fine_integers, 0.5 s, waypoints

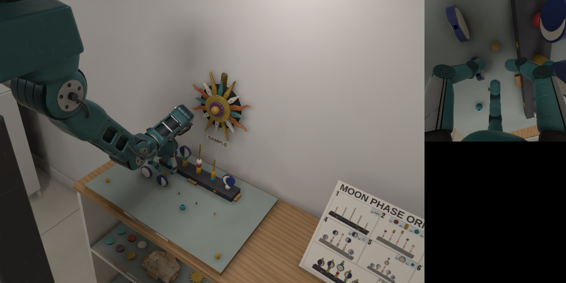R 530 54 85, 13 -1 -99, 66 -75 10, 35, tips 0 -26 152, 22 13 152, -22 13 153. Base. Camera -302 -552 952, 72 37 -58, 50 -86 8
52974,5376,8482,28768,10913,1881,3514,0,-2598,15209,2243,1295,15242,-2229,1287,15266,0,0,0

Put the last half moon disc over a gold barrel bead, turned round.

49133,5173,6917,30269,7011,1275,3522,0,-2606,15207,2265,1277,15237,-2251,1269,15262,-2,0,-3
